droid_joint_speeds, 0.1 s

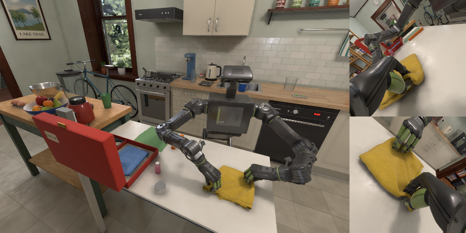R joints 68 40 -61 91 90 -68 -28, 522 -114 817, 2 4 -100, 33 94 4, 10, tips 15 34 125, 21 58 126, 4 59 126, -13 58 122, -28 63 109. L joints 64 35 -59 80 122 -81 -72, 461 74 826, -13 -36 -93, 31 87 -38, 3, tips 15 -35 124, 21 -52 126, 6 -52 126, -13 -45 120, -28 -49 109. Torso joints 273. Base. Camera 1088 -211 1469, -88 -14 -45, -17 99 1

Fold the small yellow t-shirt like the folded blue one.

[0.00, 0.00, 0.00, 0.00, 0.00, 0.00, 0.00, 1.00, 0.000, 0.017, -0.009, 0.000, -0.030, -0.008, 0.000, -0.017, -0.010, 0.000, -0.018, 0.001, -0.001, -0.015, 0.000, 0.00, 0.00, 0.00, 0.00, 0.00, 0.00, 0.00, 1.00, 0.000, 0.000, 0.000, 0.000, 0.000, 0.000, 0.000, 0.000, 0.000, 0.000, 0.000, 0.000, 0.000, 0.000, 0.000, 0.000, 0.000, 0.000, 0.00]
